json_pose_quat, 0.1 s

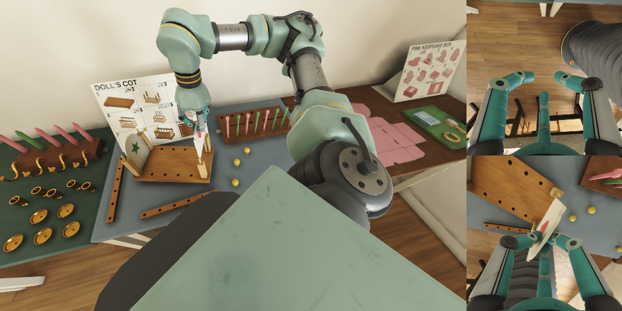R 411 -238 252, 2 2 -100, -74 -67 -3, 1, tips 0 -12 146, 5 4 146, -6 4 145. L 340 370 325, 0 0 -100, 0 -100 0, 38, tips 0 27 147, 23 -14 147, -23 -13 147. Base. Head -46 54. Camera 76 -52 607, 40 -42 -81, -72 -70 0
{"right": {"position": [0.411, -0.238, 0.252], "rotation": [0.012, -0.914, 0.405, -0.004], "gripper": 0.001, "thumb": [0.000, -0.012, 0.146], "index": [0.005, 0.004, 0.146], "middle": [-0.006, 0.004, 0.145]}, "left": {"position": [0.340, 0.370, 0.325], "rotation": [0.000, 1.000, 0.001, -0.001], "gripper": 0.038, "thumb": [0.000, 0.027, 0.147], "index": [0.023, -0.014, 0.147], "middle": [-0.023, -0.013, 0.147]}, "base": [0.000, 0.000, 0.000], "head": [-0.799, 0.948]}

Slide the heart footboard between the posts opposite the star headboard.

{"right": {"position": [0.411, -0.238, 0.246], "gripper": 0.006, "thumb": [0.000, 0.005, 0.138], "index": [-0.012, -0.007, 0.132], "middle": [0.012, -0.007, 0.132]}, "left": {"middle": [-0.023, -0.014, 0.147]}}
